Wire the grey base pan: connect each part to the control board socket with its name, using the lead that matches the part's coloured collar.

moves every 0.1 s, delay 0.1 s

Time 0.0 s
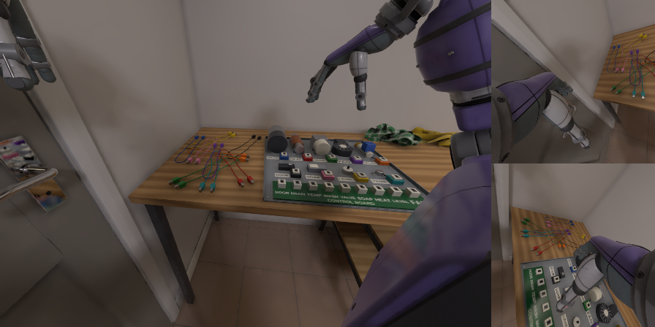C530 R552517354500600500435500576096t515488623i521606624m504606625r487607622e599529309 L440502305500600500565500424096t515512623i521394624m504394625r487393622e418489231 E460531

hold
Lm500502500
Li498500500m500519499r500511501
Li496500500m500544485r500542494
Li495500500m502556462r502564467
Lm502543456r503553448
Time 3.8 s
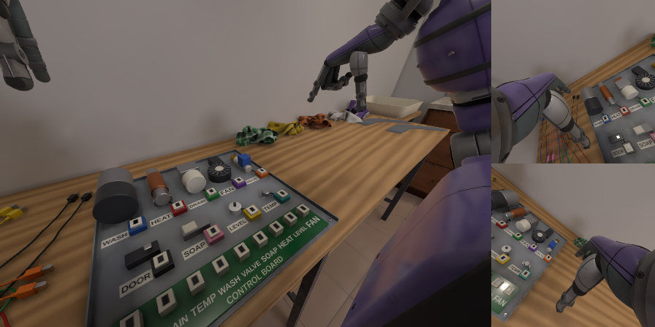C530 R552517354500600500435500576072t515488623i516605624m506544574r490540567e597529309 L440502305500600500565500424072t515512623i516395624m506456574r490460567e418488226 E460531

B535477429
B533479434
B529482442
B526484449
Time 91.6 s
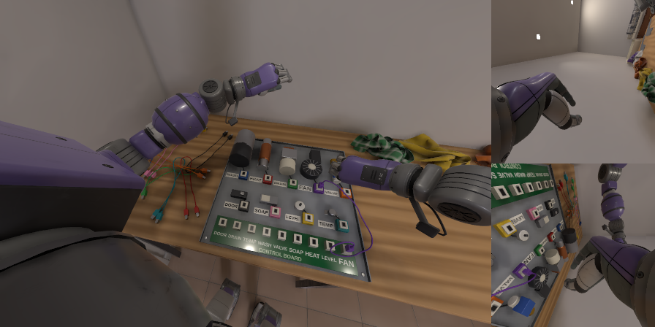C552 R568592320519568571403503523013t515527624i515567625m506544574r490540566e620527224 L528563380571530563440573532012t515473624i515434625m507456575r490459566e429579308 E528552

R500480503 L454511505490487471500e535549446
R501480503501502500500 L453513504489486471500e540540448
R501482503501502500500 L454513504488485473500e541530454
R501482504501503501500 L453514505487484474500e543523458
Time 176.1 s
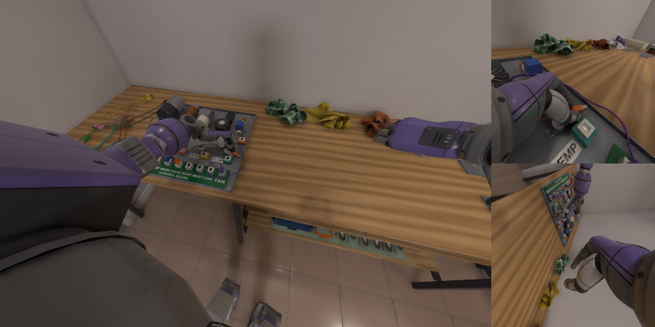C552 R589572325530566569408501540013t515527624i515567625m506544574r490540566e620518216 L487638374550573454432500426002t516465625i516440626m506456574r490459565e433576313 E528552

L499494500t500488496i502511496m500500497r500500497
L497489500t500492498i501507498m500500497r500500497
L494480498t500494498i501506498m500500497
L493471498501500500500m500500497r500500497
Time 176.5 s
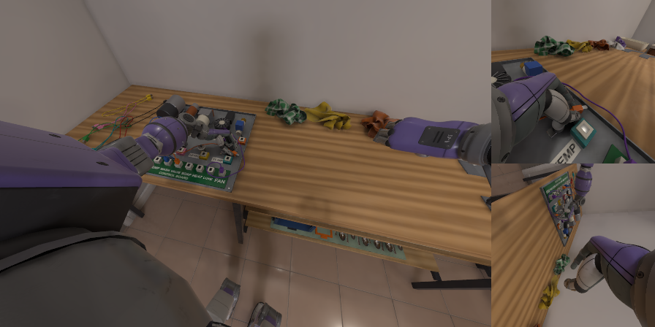C552 R589572325530566569408501540013t515527624i515567625m506544574r490540566e620518216 L486635374550574454432500426002t515464625i516440626m506456570r490459561e430575313 E528552

L496466501505503501500t501493498i501507498m500500497r500499498e477484498
L502464505511506502500t501491498i501508498m500500497
L506470507518510504500t501493498i501507498r500499499
L508477508524513505500
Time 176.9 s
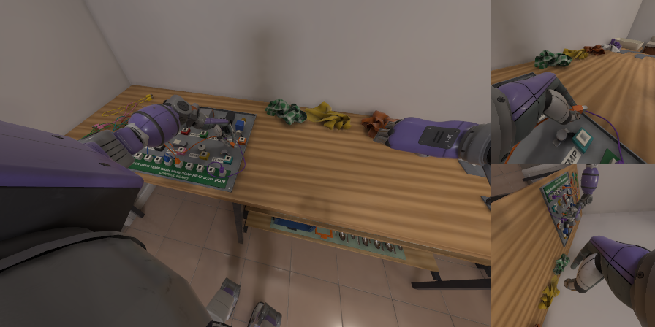C552 R589572325530566569408501540013t515527624i515567625m506544574r490540566e620518216 L486621375546579460428506431002t515464625i515440626m507456566r490458559e421570312 E528552

L508482509528515506500
L507486508528515506500m500500501r500500501
L508488508529516506500
L508491508528515506500
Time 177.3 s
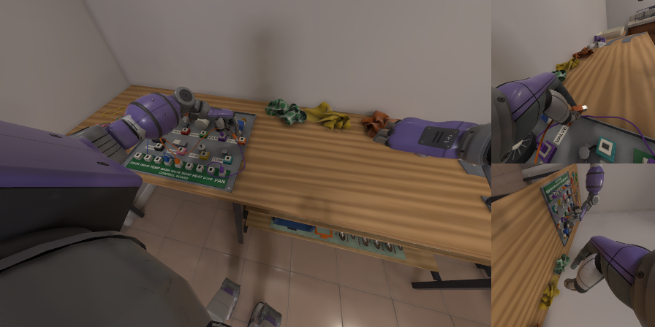C552 R589572325530566569408501540013t515527624i515567625m506544574r490540566e620518216 L488614379532594486414522453002t515465625i516440626m507456566r490458559e419567312 E528552

L508494508528514507500
L507496507528513507500
L507498507528513507500
L506500508528513508500e497499498
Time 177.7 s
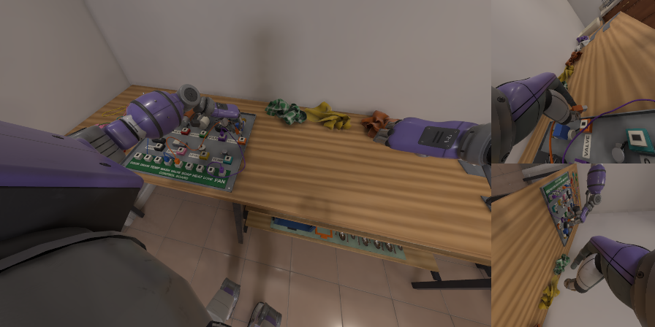C552 R589572325530566569408501540013t515527624i515567625m506544574r490540566e620518216 L491612384523595520405527483002t515465625i516440626m507456567r490458559e418567312 E528552

L506503508528512509500
L506506508529512509500
L507511507529512509500
L507514508528511509500
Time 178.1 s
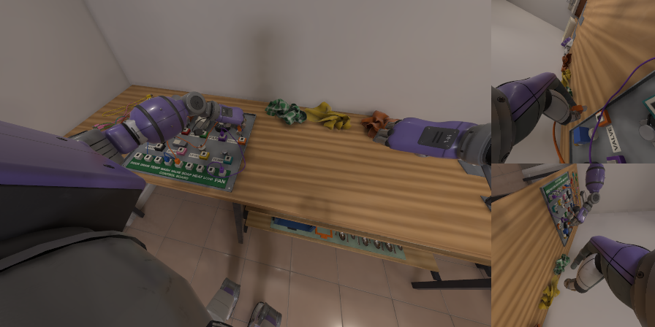C552 R589572325530566569408501540013t515527624i515567625m506544574r490540566e620518217 L494613389518582554402516510002t515465625i516440626m507456567r490458559e417568310 E528552

L506522507523508508500
L505527507516506506500
L503527504509503503500
L502523503
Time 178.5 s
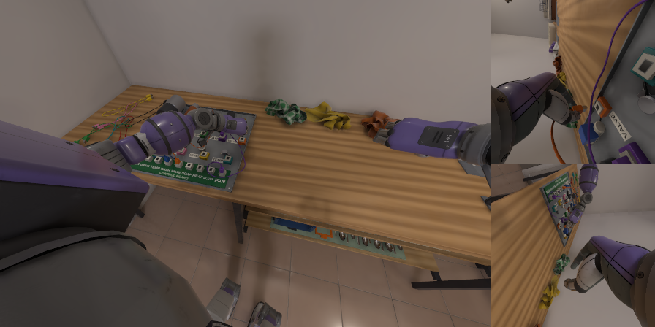C552 R589572325530566569408501540013t515527624i515567625m506544574r490540566e620518217 L496622393518565574403501523002t515465625i516440626m507456567r490458559e420573308 E528552

L500514501
L500505500
hold
hold
L498500499501498493500
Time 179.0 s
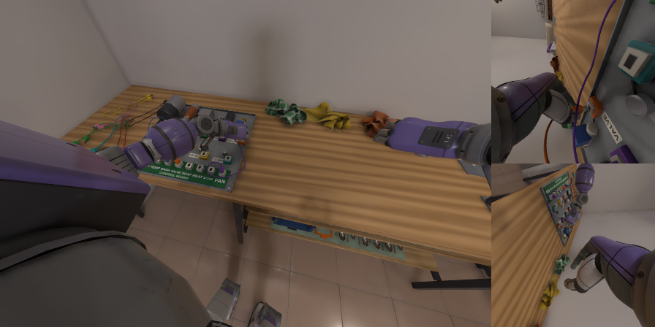C552 R589572325530566569408501540013t515527624i515567625m506544574r490540566e620518216 L496626393518564575403500523002t515465625i516440626m507456567r490458559e423577307 E528552

L496500498502496485500
L495501498502495481500
L497501499502495481500
L499501500503494481500
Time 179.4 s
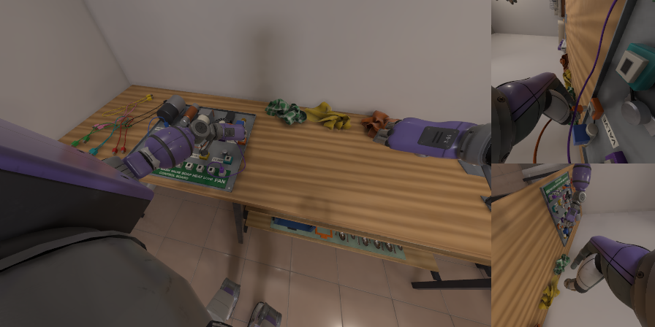C552 R589572325530566569408501540013t515527624i515567625m506544574r490540566e620518217 L495626392525559577403516519002t515465625i516440626m507456567r490458559e423583301 E528552

L499502500503494482500t500492498i501508498
L498502499503494482500t501491497i502509497m500500499r500500499
L499502499503495481500t500493498i501507498
L501502500503495481500t501493498
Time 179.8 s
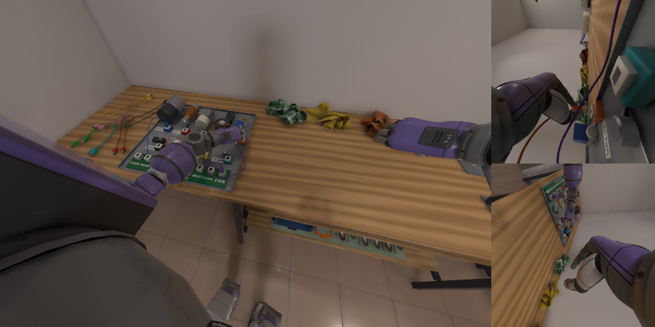C552 R589572325530566569408501540013t515527624i515567625m506544574r490540566e620518217 L495626392534548581410541513002t515464625i516440626m507456567r490458559e432594292 E528552

L500499501502500500500
Lm500500501
Lr500500501
L500500499
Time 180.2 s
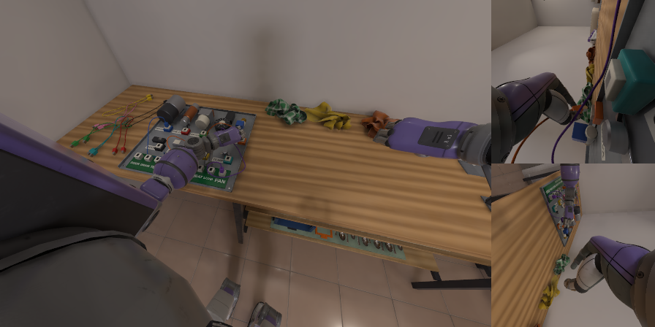C552 R589572325530566569408501540013t515527624i515567625m506544574r490540566e620518216 L495627392535546582412547511002t515465625i516440626m507456566r490458559e434596290 E528552

hold
Lt501492498i501508498
L501499501502497492500t501493498i501507498
L503499502504493484500t500492498i501508498
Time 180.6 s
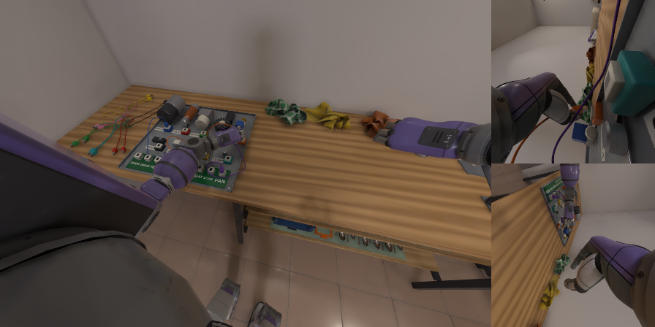C552 R589572325530566569408501540013t515527624i515567625m506544574r490540566e620518217 L495627392535546582412547511002t515464625i515440626m507456567r490458559e434596290 E528552

L504504501504493485500t501491497i502509497m500500499r500500499
L506510499505495490500t501490497i502510497m500500498r500500498
L507511499t501489496i502512496m500500497
L508510499t501488496r500499498
